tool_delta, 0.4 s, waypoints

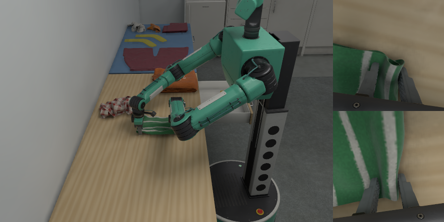R -189 1102 1402, 1 100 6, -4 6 -100, 31. L 27 1101 1392, -1 100 7, -2 7 -100, 31. Base. Camera 1896, -2 57 82, 100 3 0

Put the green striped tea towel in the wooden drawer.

R500496503499501500487 L500498502500500500487 B500500500
